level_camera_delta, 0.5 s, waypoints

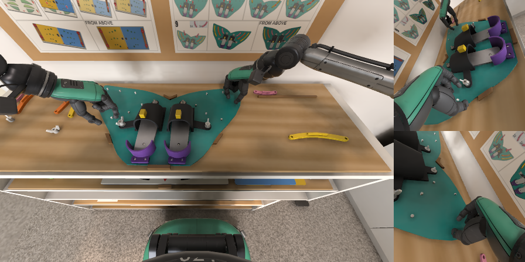R 128 356 393, 0 100 1, -70 -1 72, 9, tips 15 30 124, 15 64 126, 6 44 74, -10 41 66, -21 39 60. L -271 332 278, 0 100 0, -87 0 -49, 19, tips 15 -23 125, 15 -71 126, 7 -43 74, -10 -40 65, -21 -39 59. Base. Head 0 43. Camera 387, 0 82 57, 100 0 0

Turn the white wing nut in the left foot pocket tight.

R501507499499500499501t499499500i499500500m500500500l500500500 L525506495500500500501t500500500i500500500m500500501r500500501l500500500 B500500500 E500499
